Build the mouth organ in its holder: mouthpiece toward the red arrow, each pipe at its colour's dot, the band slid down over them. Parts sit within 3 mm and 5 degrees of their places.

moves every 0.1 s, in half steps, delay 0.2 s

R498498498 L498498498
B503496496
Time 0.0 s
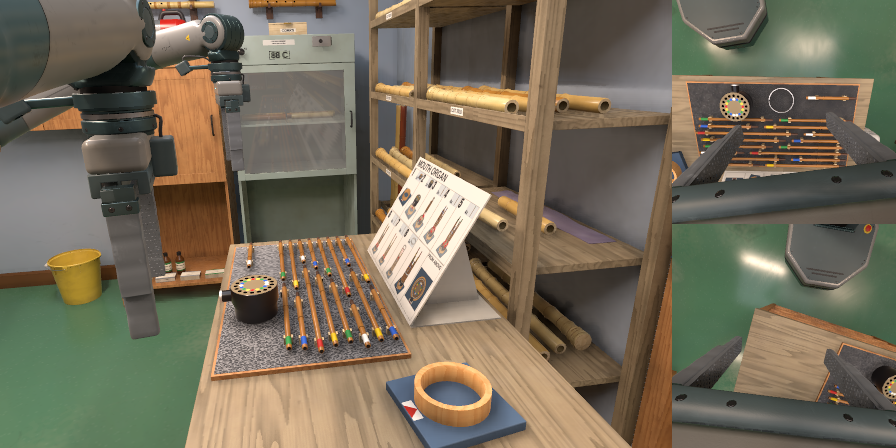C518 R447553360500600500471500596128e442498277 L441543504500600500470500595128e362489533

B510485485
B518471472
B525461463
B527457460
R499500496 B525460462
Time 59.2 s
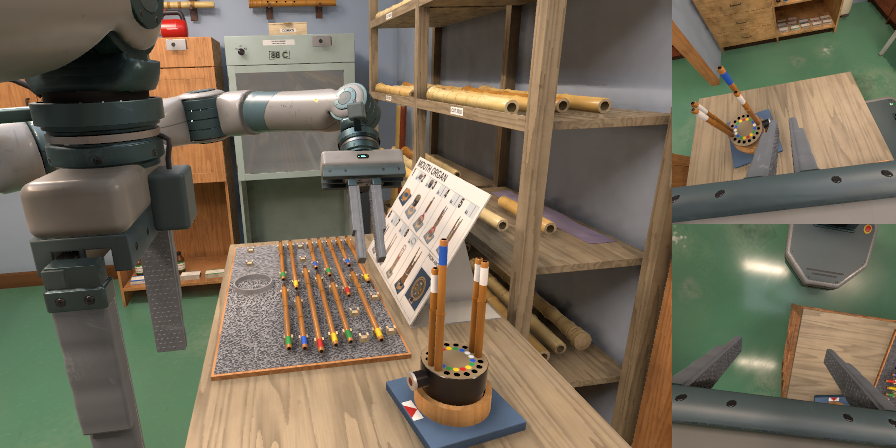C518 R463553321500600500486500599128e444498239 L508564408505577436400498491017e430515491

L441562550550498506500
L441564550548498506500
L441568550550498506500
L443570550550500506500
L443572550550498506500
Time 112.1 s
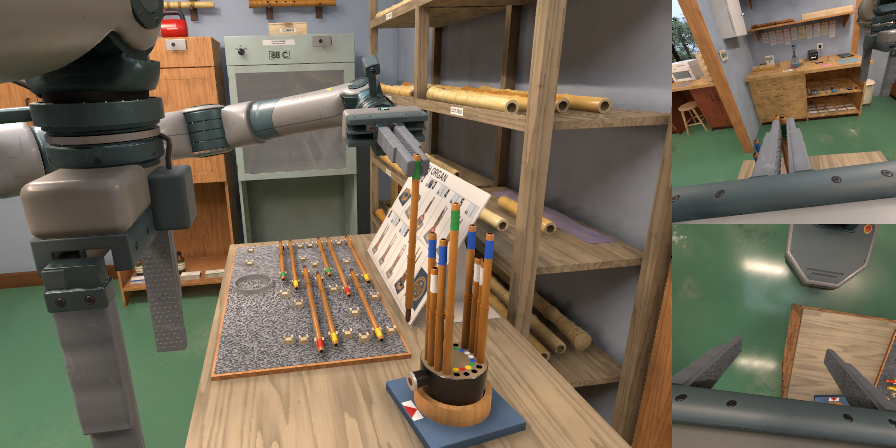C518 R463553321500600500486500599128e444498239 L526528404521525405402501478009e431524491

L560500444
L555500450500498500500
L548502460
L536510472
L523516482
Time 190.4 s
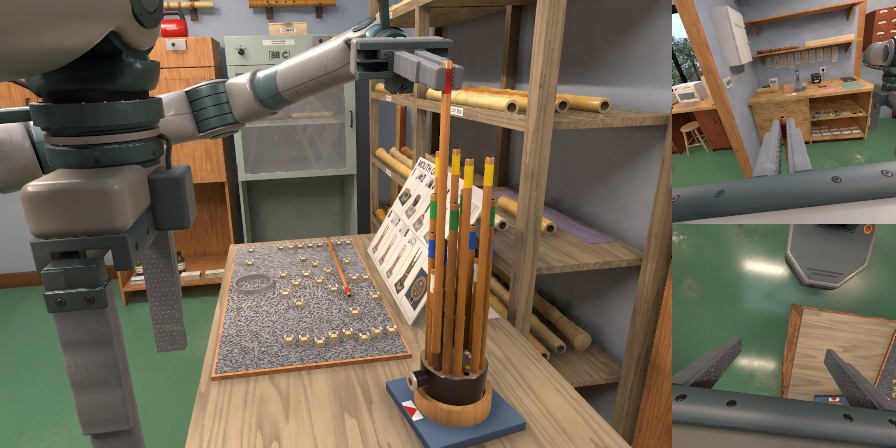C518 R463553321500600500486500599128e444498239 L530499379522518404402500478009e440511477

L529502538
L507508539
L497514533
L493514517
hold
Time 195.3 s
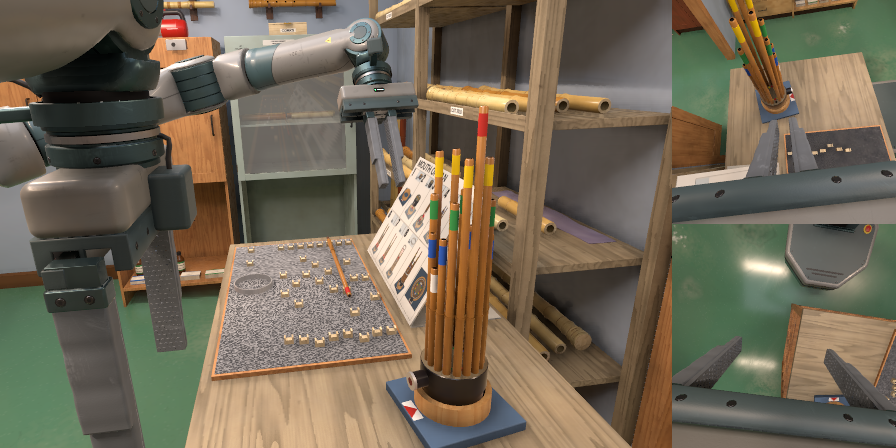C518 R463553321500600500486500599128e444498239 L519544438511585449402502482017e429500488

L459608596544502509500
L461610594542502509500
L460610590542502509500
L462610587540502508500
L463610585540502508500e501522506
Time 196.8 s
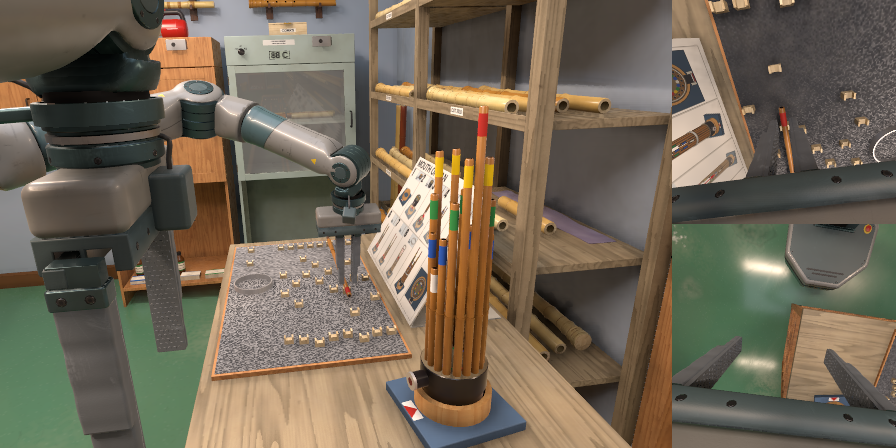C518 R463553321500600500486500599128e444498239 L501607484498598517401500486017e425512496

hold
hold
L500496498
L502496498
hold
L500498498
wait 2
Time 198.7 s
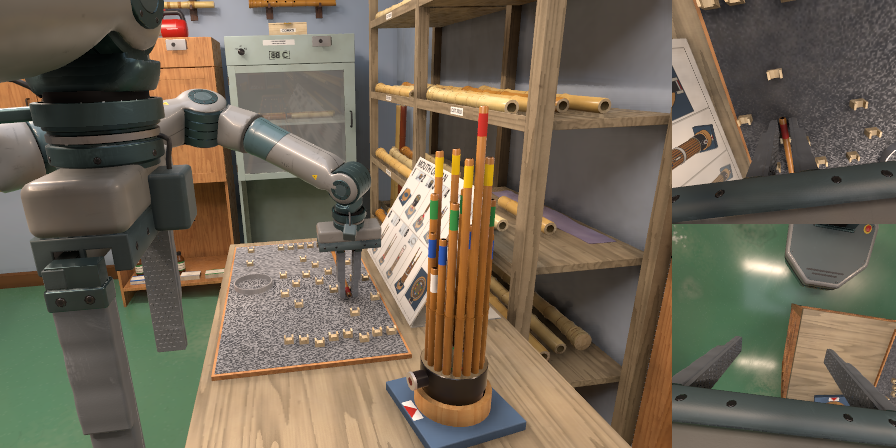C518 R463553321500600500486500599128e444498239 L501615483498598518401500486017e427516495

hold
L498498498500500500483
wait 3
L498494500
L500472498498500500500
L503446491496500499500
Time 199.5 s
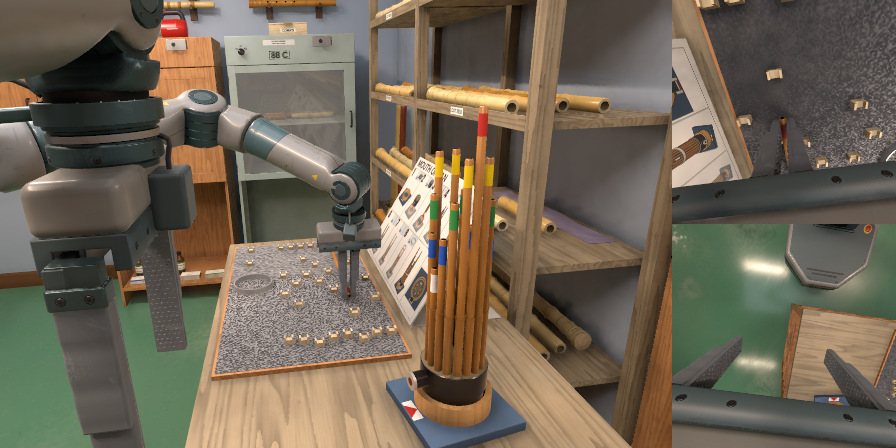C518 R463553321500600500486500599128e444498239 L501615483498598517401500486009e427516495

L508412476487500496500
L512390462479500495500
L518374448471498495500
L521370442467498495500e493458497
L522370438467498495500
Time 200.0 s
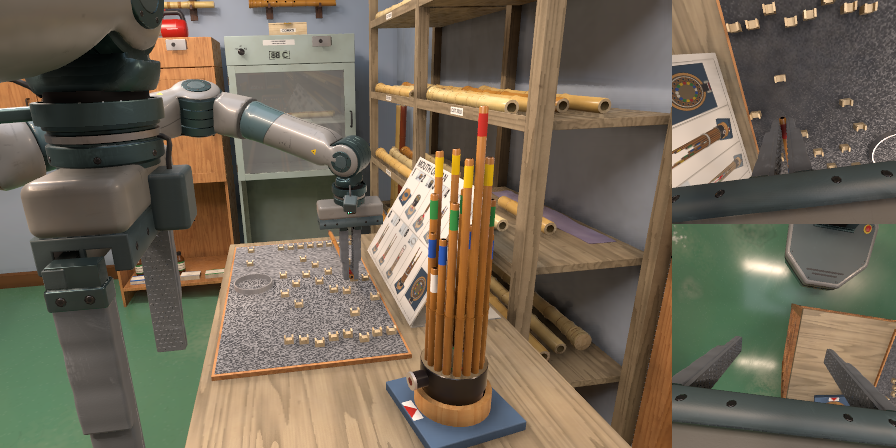C518 R463553321500600500486500599128e444498239 L503600479500600509401501486009e425511497

L524368437466498493500
L524368435465498494500
L524368435464498492500
L523368433462500492500
L523368433462500492500
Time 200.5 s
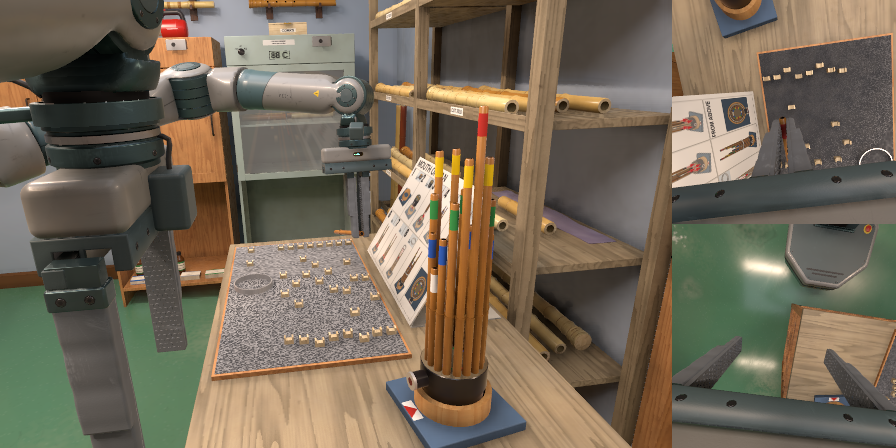C518 R463553321500600500486500599128e444498239 L508572465504599484401501484009e423503497

L525368433460498492500e516478475
L525370431460498492500e519476470
L526368427460498492500
L528370424458498491500
L528372422456498491500
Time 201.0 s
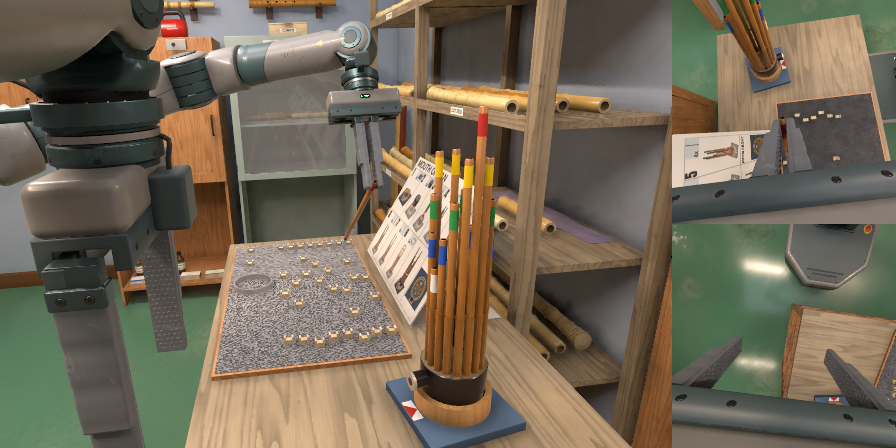C518 R463553321500600500486500599128e444498239 L514544451509589456402502483009e424497494

L530376422454498491500
L531384420452498490500
L531396418452498490500
L531410420452498490500
L531420420452498490500
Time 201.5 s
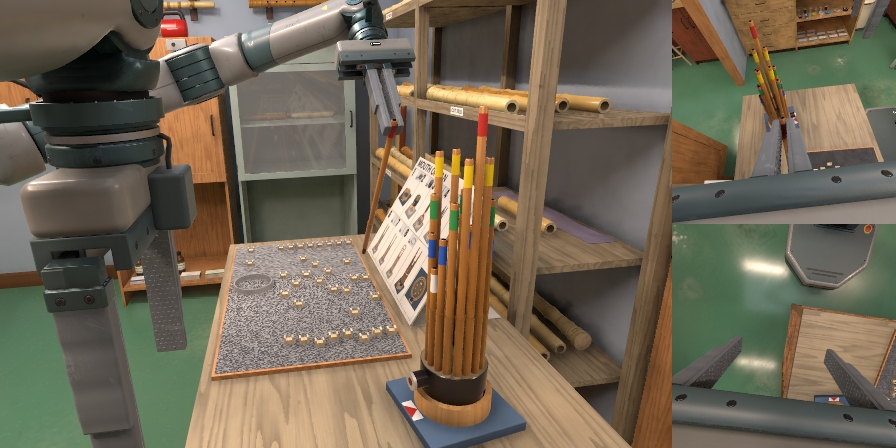C518 R463553321500600500486500599128e444498239 L521517434515570430402502481009e429495487

L530434422452498490500
L530446422452496490500e519542493
L530460424452496490500
L530468426452498492500
L529482430462498492500
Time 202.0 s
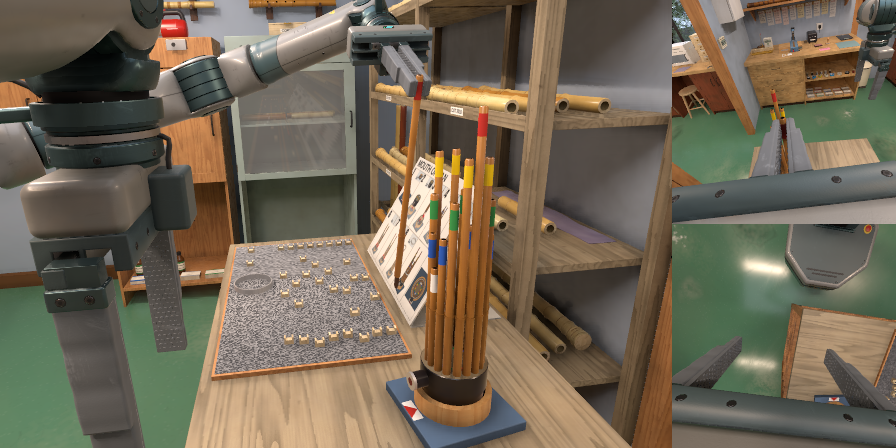C518 R463553321500600500486500599128e444498239 L528502417520540410402501479009e433500483

L526492435473498494500
L518506450
L509514466
L501514484498500500500
hold
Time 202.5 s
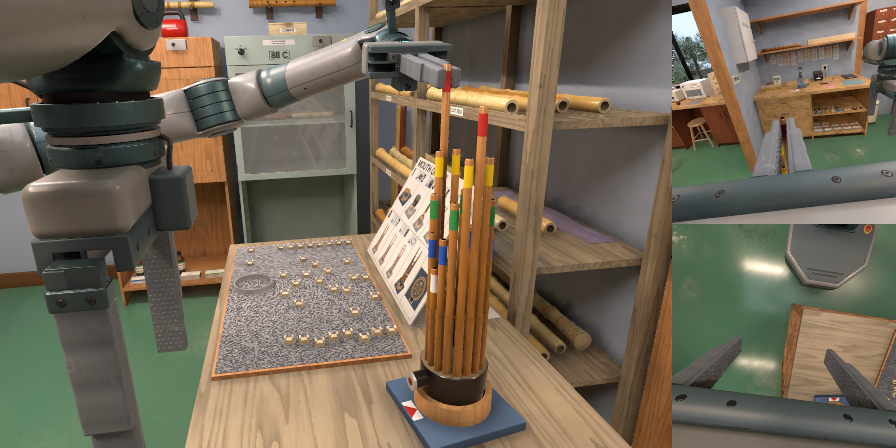C518 R463553321500600500486500599128e444498239 L534500403522518404403500477009e437510481

hold
L498500500
hold
hold
L498504500
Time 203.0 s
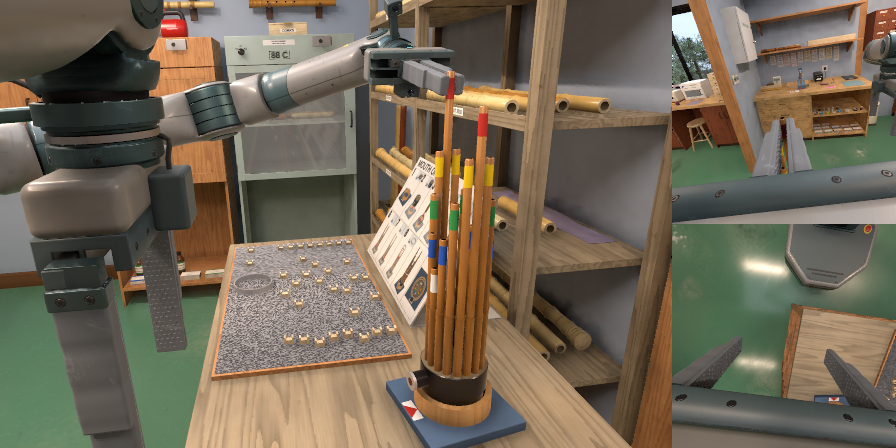C518 R463553321500600500486500599128e444498239 L535502402522518404403500477009e438512480

L498508502
L498512502
L498512502
L498512500
L496512501
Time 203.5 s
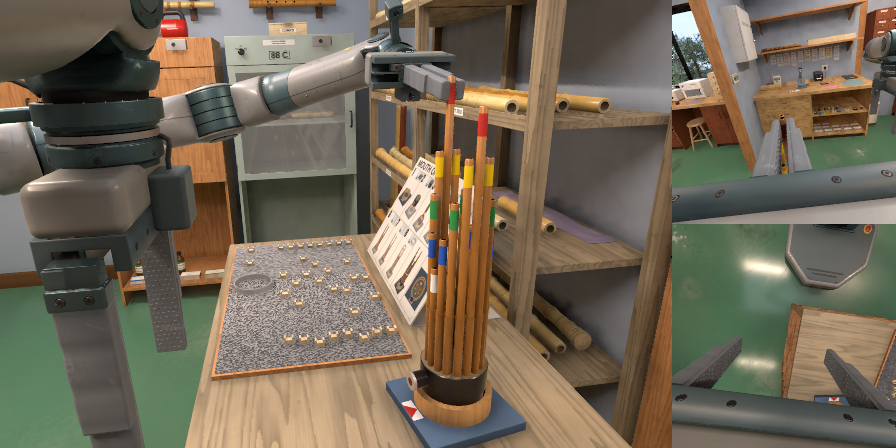C518 R463553321500600500486500599128e444498239 L535504402522518404403500477009e438513480

L496518501
L496526501
L498532500
L498532500
L496520499
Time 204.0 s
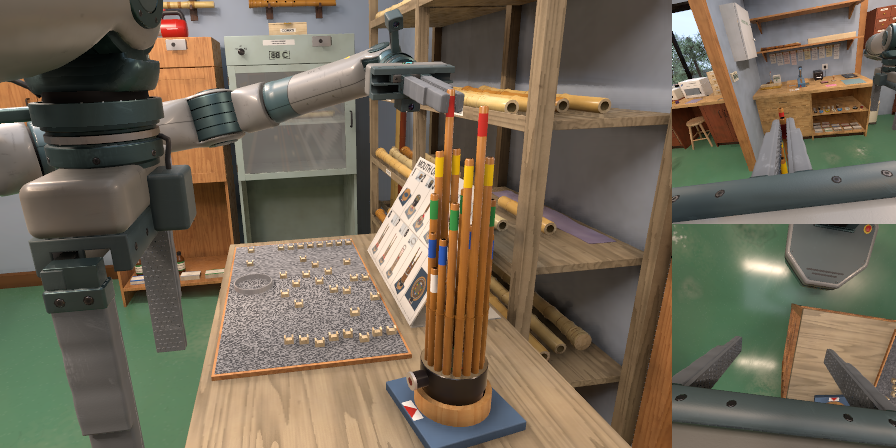C518 R463553321500600500486500599128e444498239 L535508402522518404403500477009e438515481

L496510499
hold
hold
hold
L498500500500500500540
L498500500500500500540
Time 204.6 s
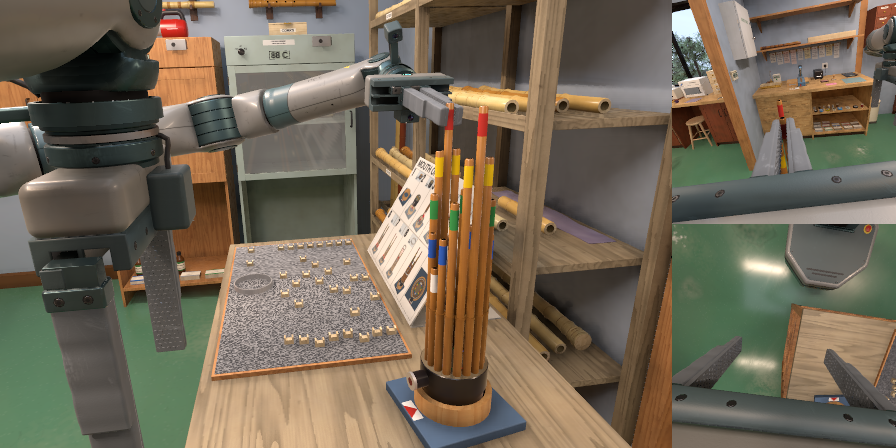C518 R463553321500600500486500599128e444498239 L535511402522518404403500477009e438518482

L498498500500500500540
L496496499500500498540
L496496499500500498540
hold
L496494501500500500500
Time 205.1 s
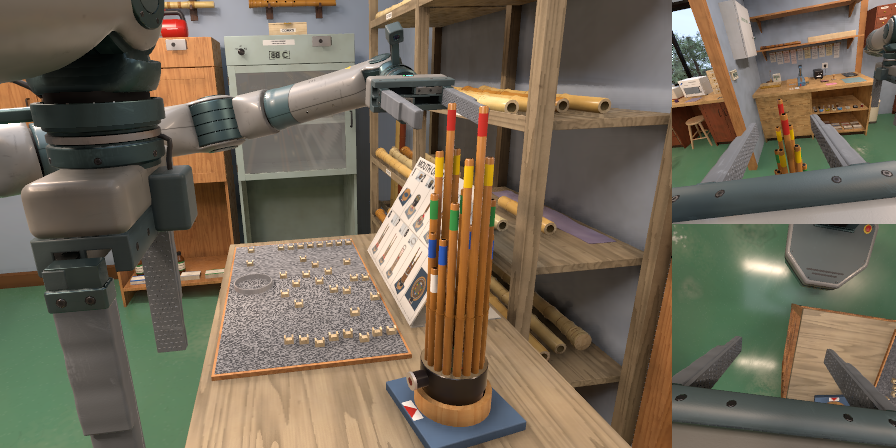C518 R463553321500600500486500599128e444498239 L535512402522518404403500477089e438518482

L495476507
L493456517
L483446547502496502500e484462515
L472456578507492503500
L452482601509488505500
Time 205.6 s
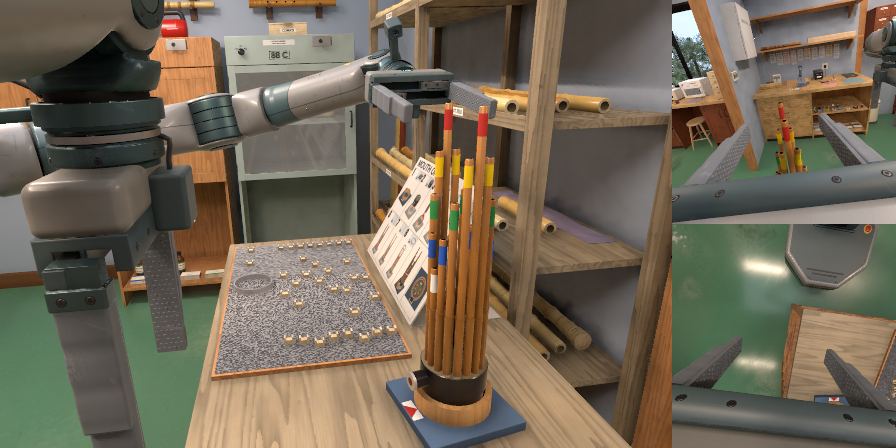C518 R463553321500600500486500599128e444498239 L535509403522517404403500477106e437517482

L433514608511484506500
L418538603511484506500
L410550596511484506500
L407556588511484506500
L407560586511484508500e388512583
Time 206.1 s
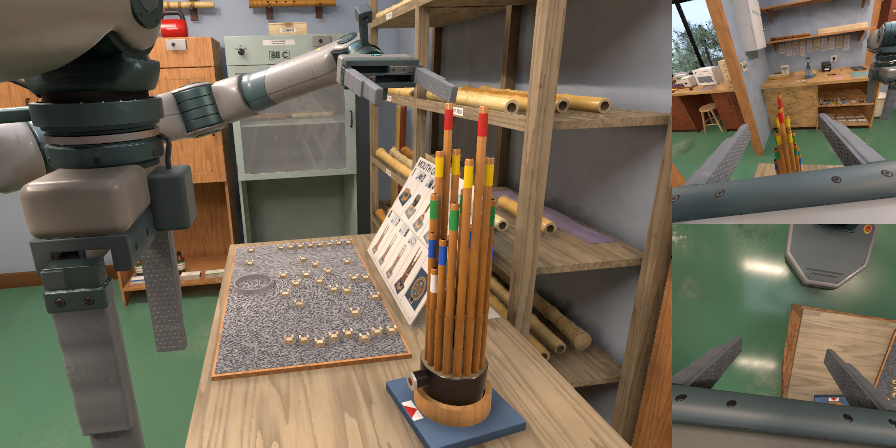C518 R463553321500600500486500599128e444498239 L525507423530524408405499468106e423513499

L407566586511486508500e388512573
L409568586511486506500e387514565
L410572584511486506500
L412578581511486506500
L414582579511486506500
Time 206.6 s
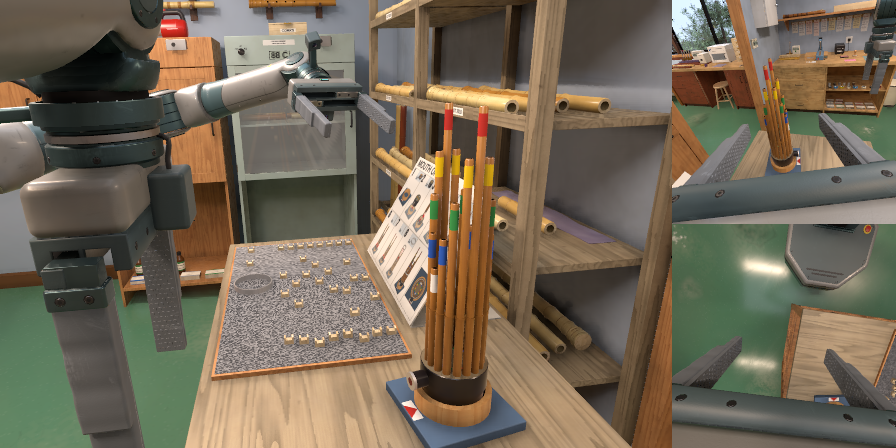C518 R463553321500600500486500599128e444498239 L506520442540533415410497457106e397516518

L417584576511488506500
L419586574509488507500
L419588574509488507500
L421592574509486507500
L421592572509486507500
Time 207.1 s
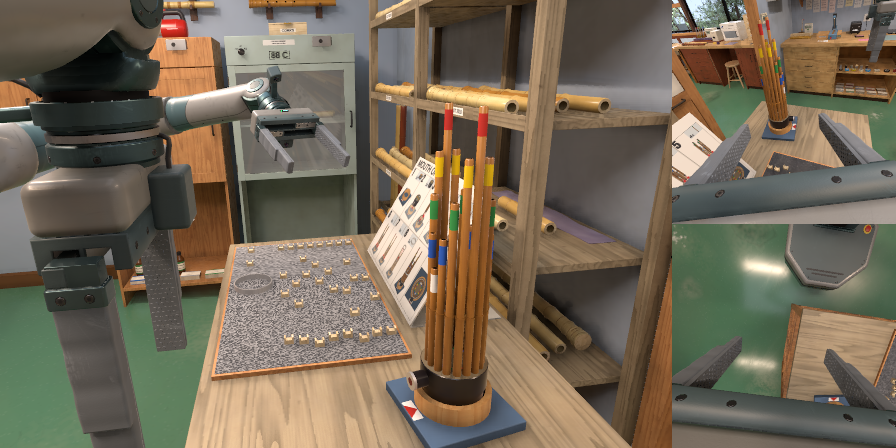C518 R463553321500600500486500599128e444498239 L488538460548541422415497447106e373522528

L424596569509488507500
L424598567509488507500
L428602567509488507500
L430602566509488507500
L431604564509488507500
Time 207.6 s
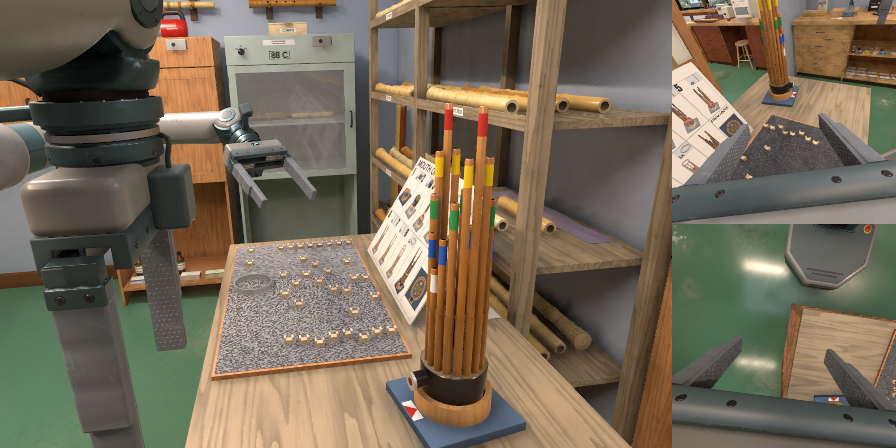C518 R463553321500600500486500599128e444498239 L472559476553548430421497438106e351526531

L431606564509488505500
L431606564509488505500
L431606564509490505500
Re503502504 L435604559509490505500e461506494
L442604552509490505500
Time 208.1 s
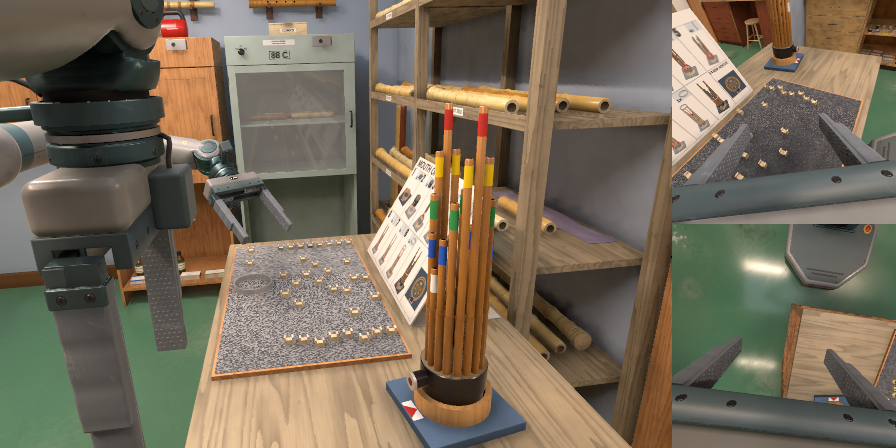C518 R463553321500600500486500599128e445498239 L457582491557554439427499431106e335527530

L461590535
L477574518
L491546506
hold
hold
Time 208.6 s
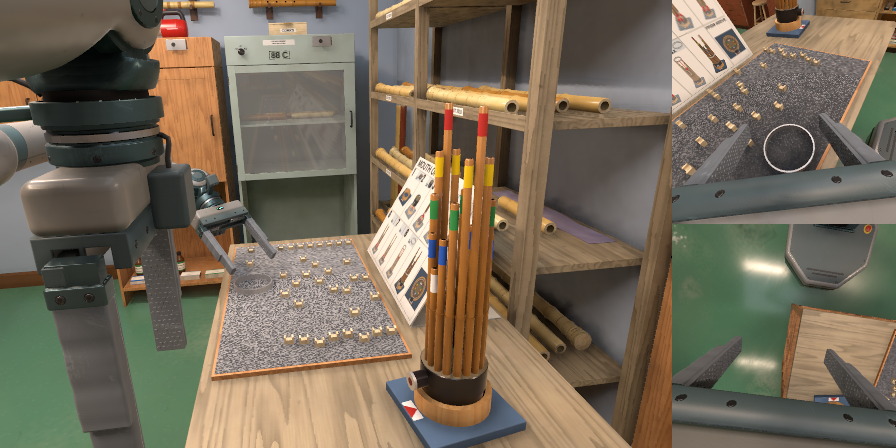C518 R463553321500600500486500599128e445498239 L447603501560558445432500427106e330528529

hold
hold
hold
L497510496
L497522496
L497530496
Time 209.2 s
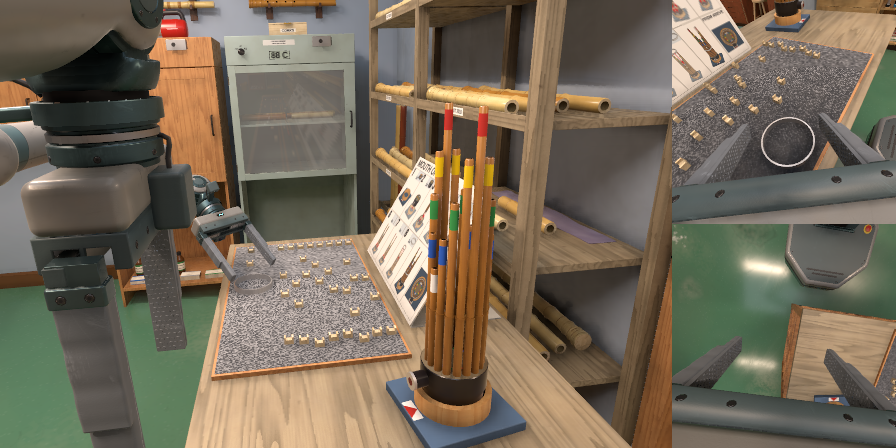C518 R463553321500600500486500599128e445498239 L447606501559558445432500427106e331528530

L498528498
L498526498
L498522498
L500514498
hold
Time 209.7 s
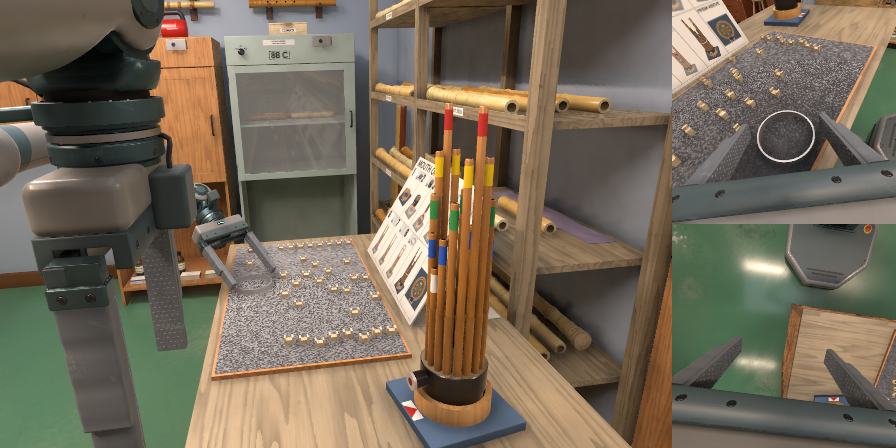C518 R463553321500600500486500599128e445498239 L446612501559558445432500427106e333529530

hold
hold
L498498498500500502460
L498498498500500502460
L498498498500500500460
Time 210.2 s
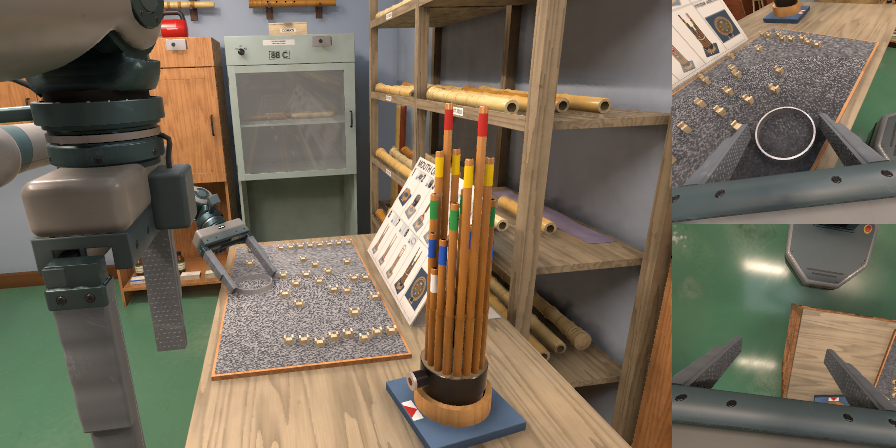C518 R463553321500600500486500599128e445498239 L446614501559559445432500427106e334529530

L498498498500500500490
L500494498500500500490
L499474496500500500490
L503448493
L511418482
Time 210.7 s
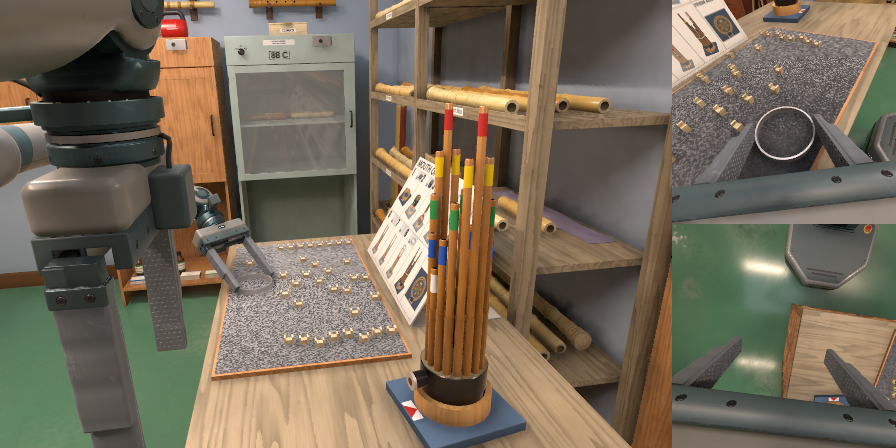C518 R463553321500600500486500599128e445498239 L446614501559559445432500427090e334529530

L525400467500504500500
L540394449500506500500
L554398436500508500500
L561402427500508498500
L563404425500508498500
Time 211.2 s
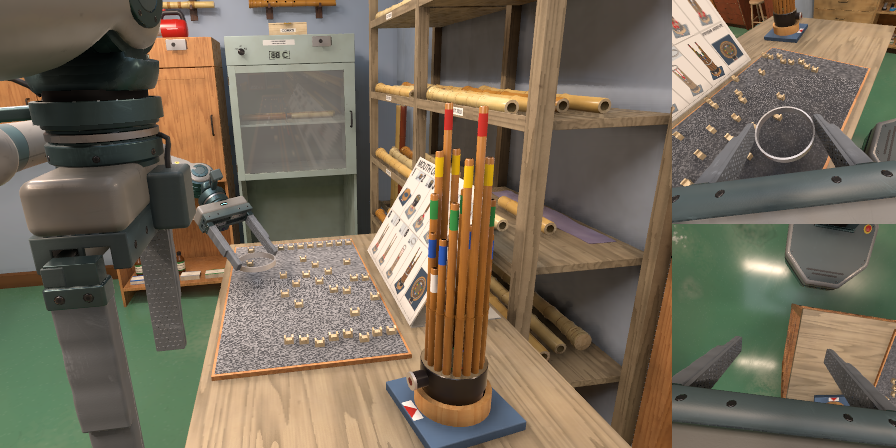C518 R462553321500600500486500599128e445498239 L451596495558559444430500428090e332527530

L564404423500508498500
L564404423500508500500
L564404423500508498500
Re503502504 L562404423500508498500e585486500
L562404423500508498500
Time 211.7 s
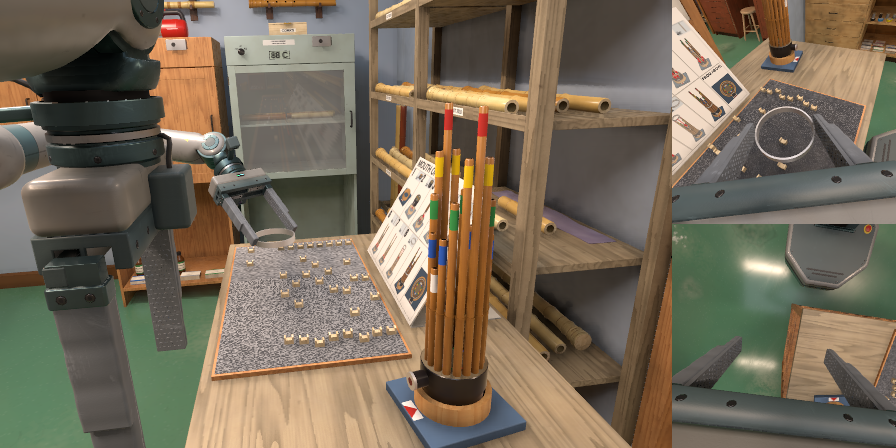C518 R463553321500600500486500599128e445498239 L465576479554559440426500433090e343527531

L562404423500508498500
L563404425500508500500
L563406425500508500500
L565404424500508498500
L564406423500508498500
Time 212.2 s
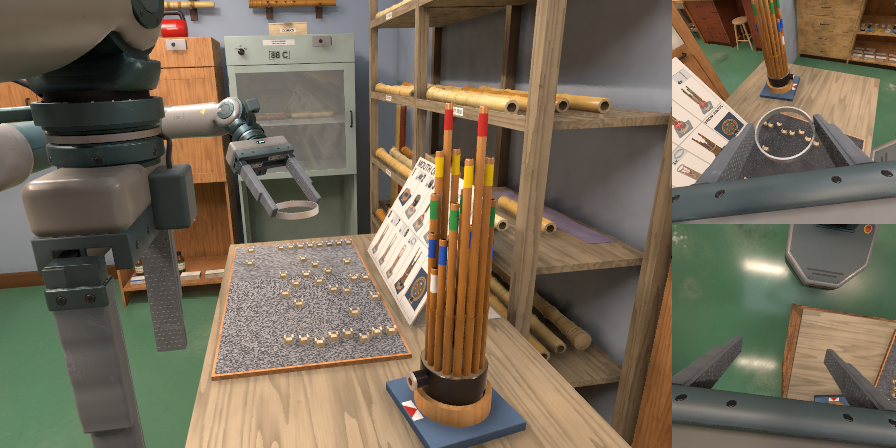C518 R463553321500600500486500599128e445498239 L479556463551559437422500437090e361524530

L562404423500508498500
L562404423500508498500e605450462
L562404423500508498500
L562404423500508498500
L562406423500508500500
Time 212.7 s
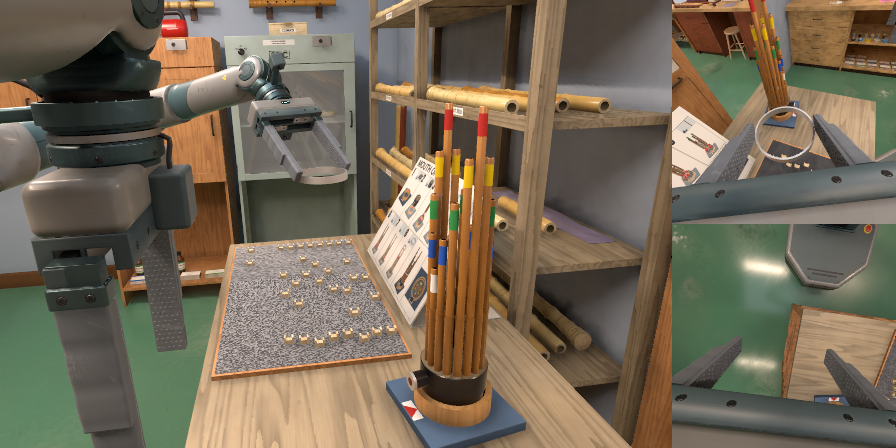C518 R463553321500600500486500599128e445498239 L493536447547558434418500443090e383516525

L563404425500508500500
L563406425500508500500
L563406425500508498500
L562406423500508498500
L562408423500506498500
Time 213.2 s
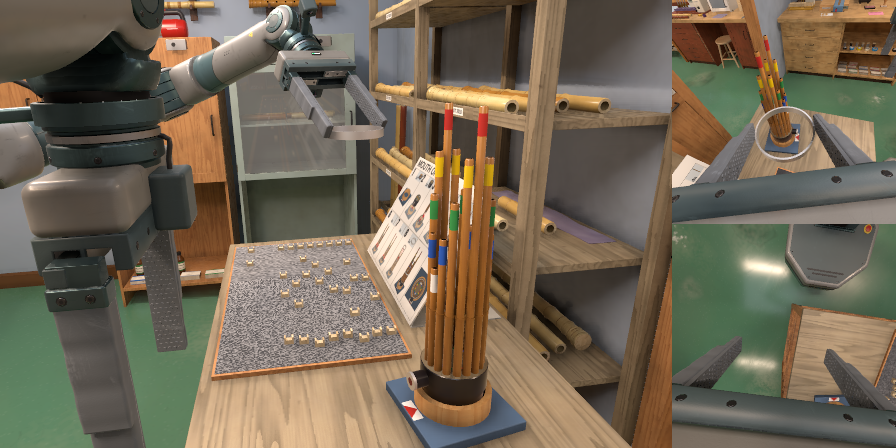C518 R463553321500600500486500599128e445498239 L507516430542559431414500448090e404505513

L566416420500508498500e586446405
L568428418500508498500
L569448416500508498500
L571466415500508498500
L571484415500508498500
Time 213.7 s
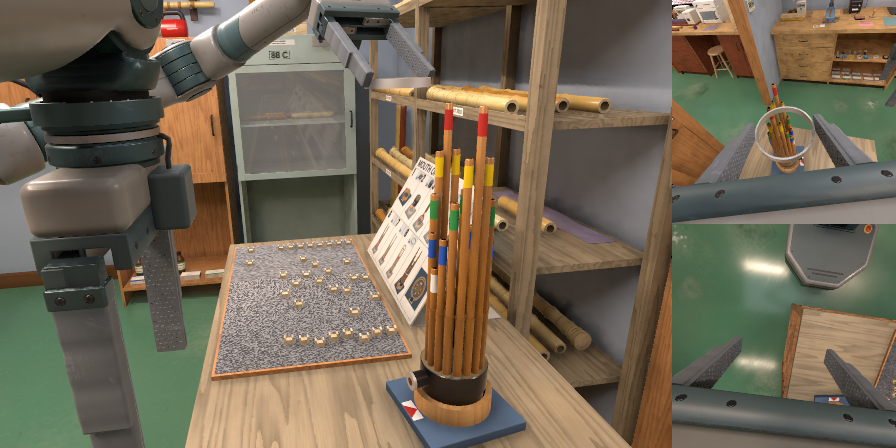C518 R463553321500600500486500599128e445498239 L521498413537559428411500454090e422493494

L570496418500508498500
L557512430500508498500
L544524446
L525534469
L510534488
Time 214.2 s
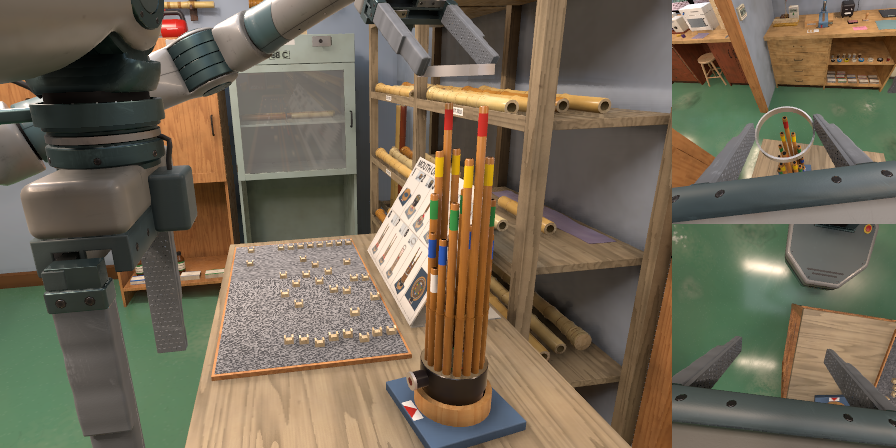C518 R463553321500600500486500599128e445498239 L536497396532558425408500461090e438490470

L500524500500500500500
L496512503
hold
hold
hold
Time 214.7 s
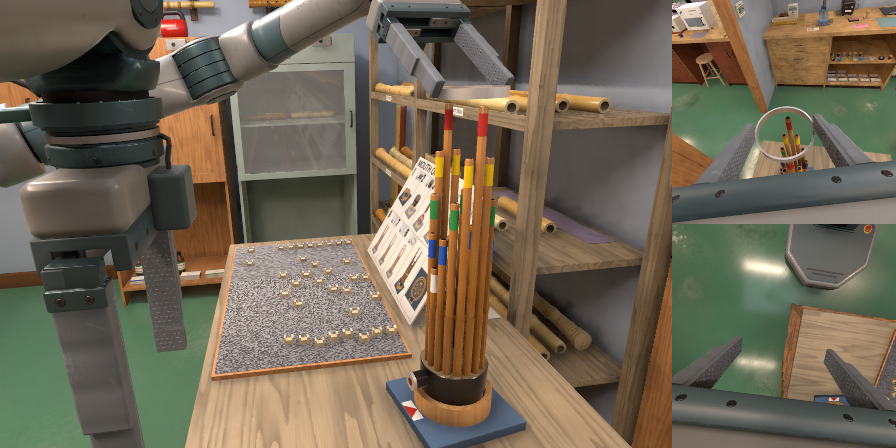C518 R463553321500600500486500599128e445498239 L539502393532558425408500461090e440493467

hold
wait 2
L494498503
hold
L494498503
hold
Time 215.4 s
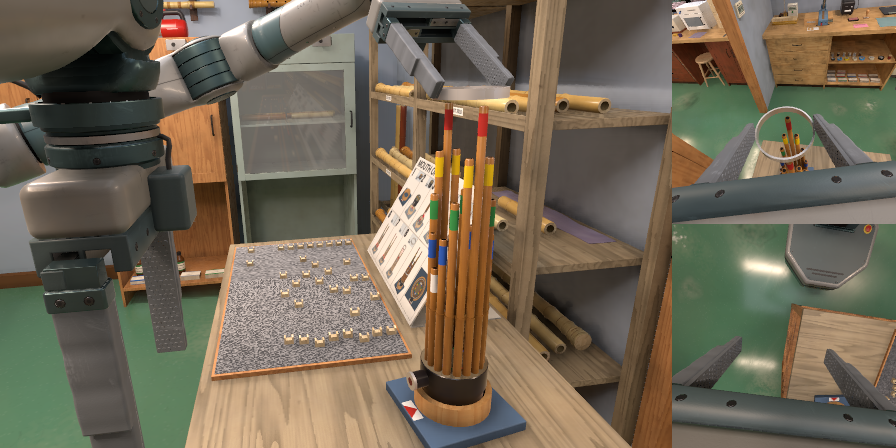C518 R463553321500600500486500599128e445498239 L539502393532558425408500461090e441494467

hold
L496500501
L496504503
L496510503
L496516503
L496520501
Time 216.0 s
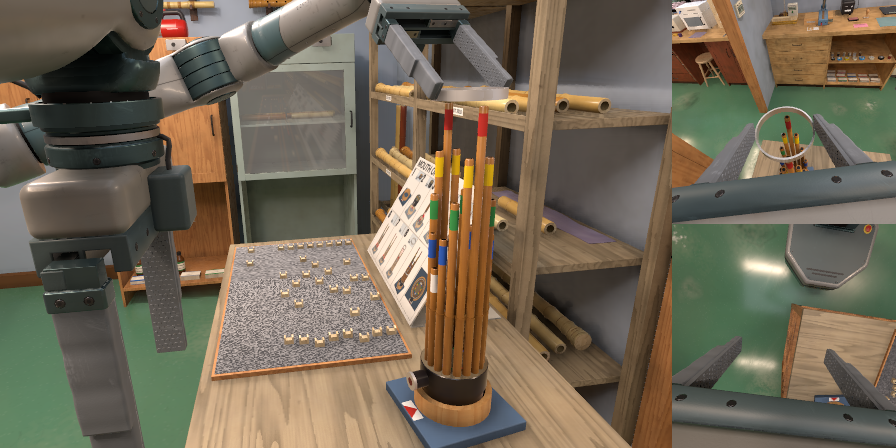C518 R463553321500600500486500599128e445498239 L538503393532558425408500461090e440494467

L496524501
L496532501
L496542501
L496550501
L496556503
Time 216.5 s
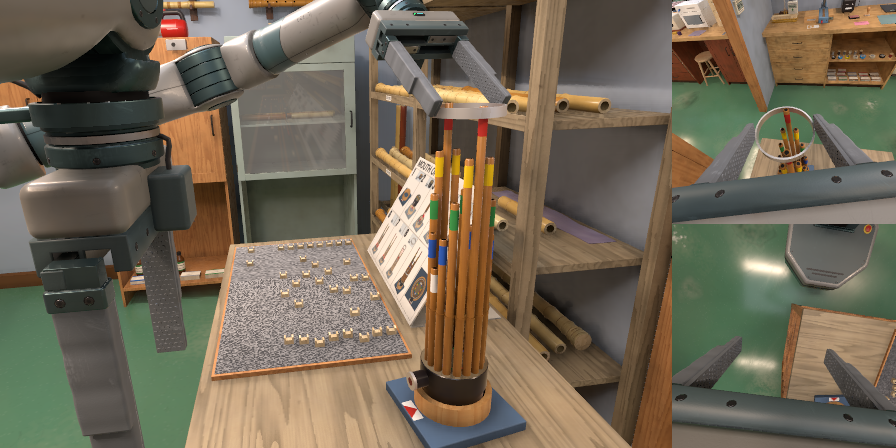C518 R463553321500600500486500599128e445498239 L538509394532558425408500461090e440497470

L496560503
L496560501
L496560501e502528510
L496558501e502532510
L496560501e503532508
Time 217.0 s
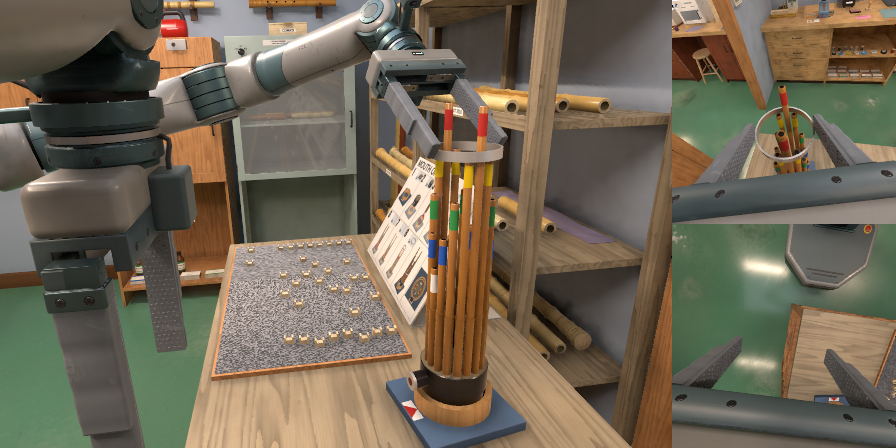C518 R463553321500600500486500599128e445498239 L538521394532558425408500461090e440504474

L496560501
L496560501
L496560501
L498560500
L498560500
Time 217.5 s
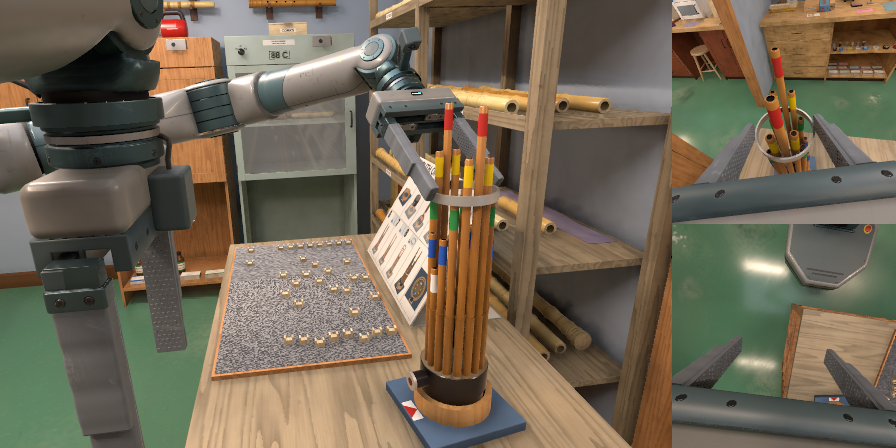C518 R463553321500600500486500599128e445498239 L538535394532558425408500461090e439510477

L498560500
L496560501
L496560501
L496560501
L498560502
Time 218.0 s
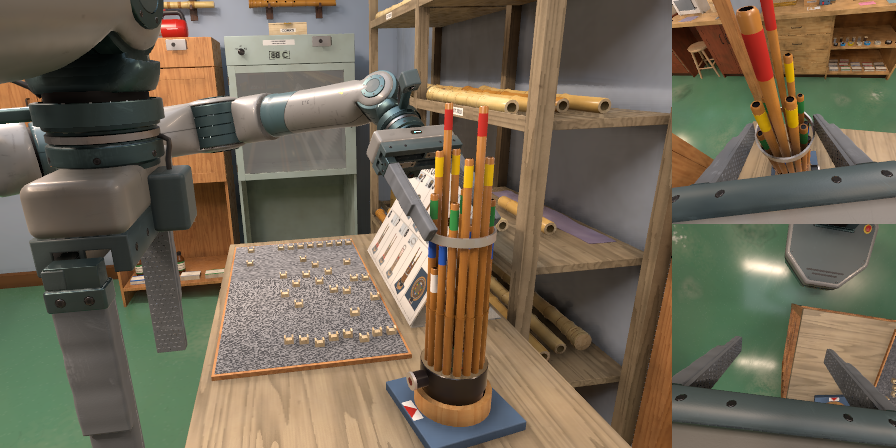C518 R463553321500600500486500599128e445498239 L538548394532558425408500461090e439518479

L498560502
L498560502
L496558501
L496556501
L496550501
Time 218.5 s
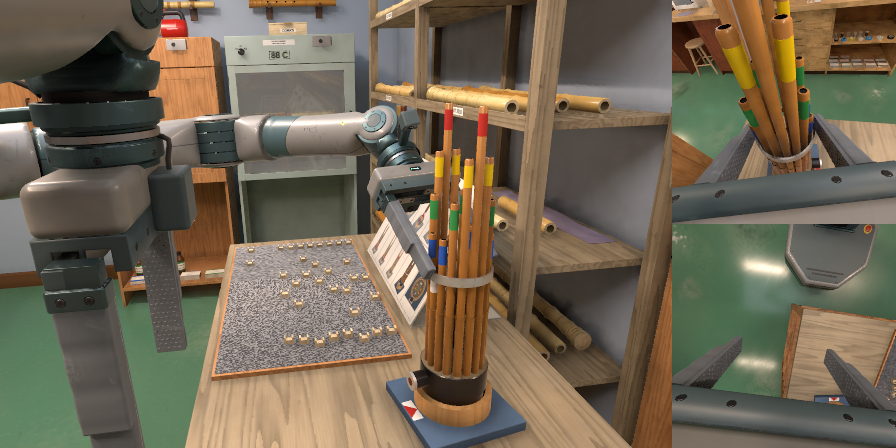C518 R463553321500600500486500599128e445498239 L538562394532558425408500461090e439526480

L498540500
L498528500
L496516501
hold
L496500501
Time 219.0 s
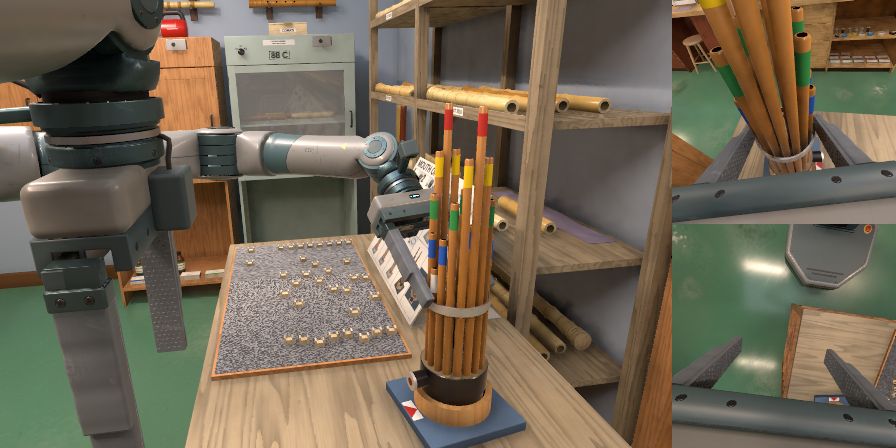C518 R463553321500600500486500599128e445498239 L538571394532558425408500461090e439532480

hold
hold
hold
L498500500500500500520
hold
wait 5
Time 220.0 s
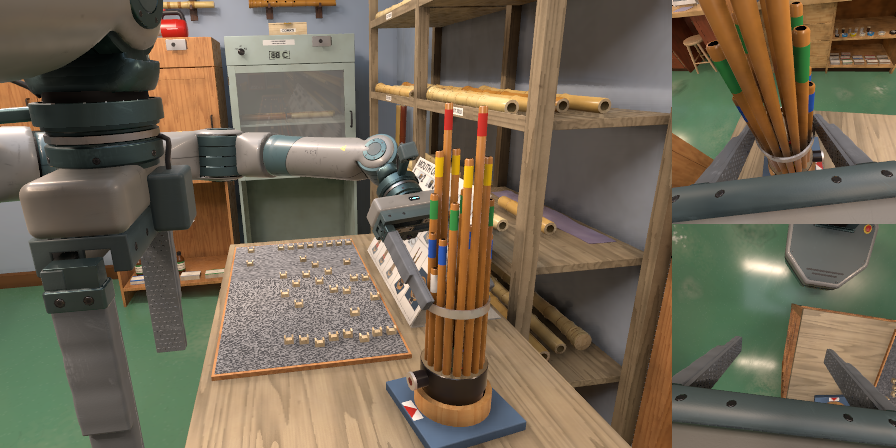C518 R463553321500600500486500599128e445498239 L538572394532558425408500461090e439533480

hold
L496494503
L490492516
L483486535e489490520
L475478555
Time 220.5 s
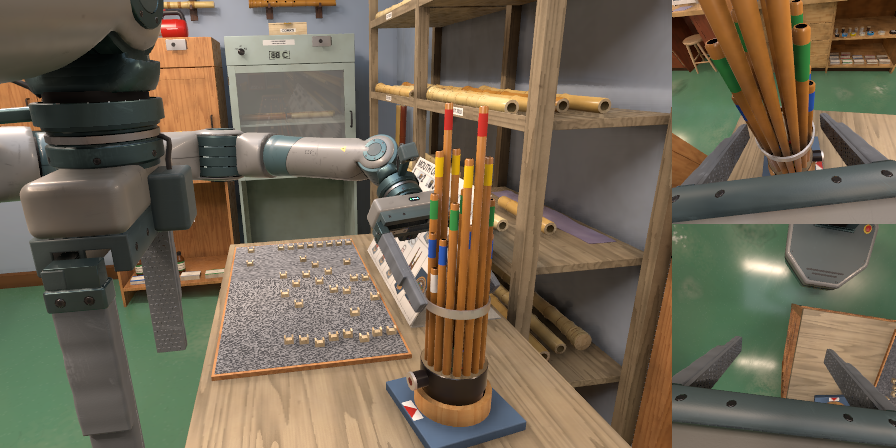C518 R463553321500600500486500599128e445498239 L538572394532558425408500461110e439533480

L467470568
L462458579
L459446586
L460436588
L459436586
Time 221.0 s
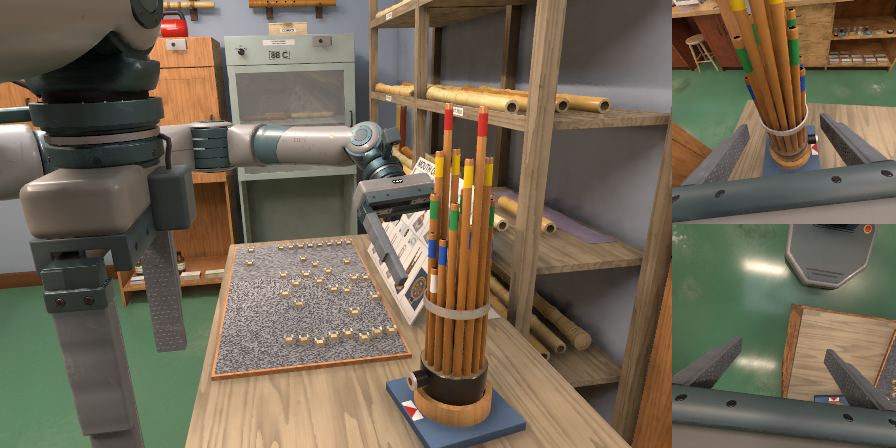C518 R463553321500600500486500599128e445498239 L533567407532558425408501461110e433530489

L465444571
L474458553
L484474529
L492488513
hold
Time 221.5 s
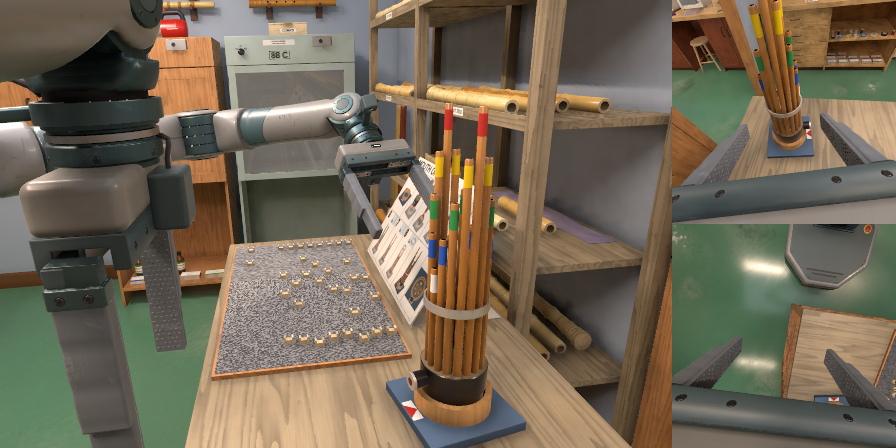C518 R463553321500600500486500599128e445498239 L526555423532558425408501461110e424525499

hold
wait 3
L497498496
hold
hold
hold
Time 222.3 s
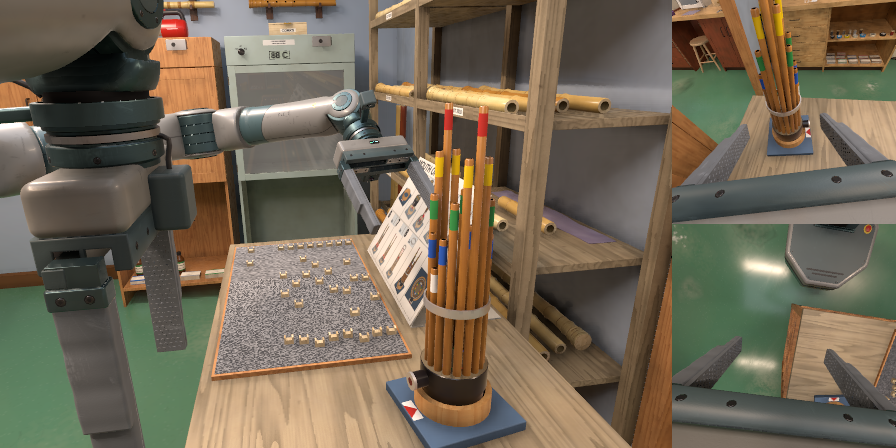C518 R463553321500600500486500599128e445498239 L525554424532558425408500461110e423525500

hold
hold
hold
hold
hold
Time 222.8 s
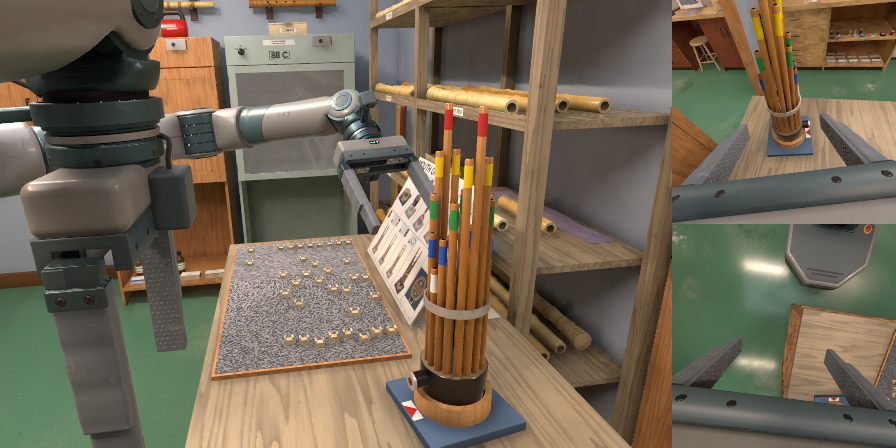C518 R463553321500600500486500599128e445498239 L525554423532558425408500461110e423525500

hold
hold
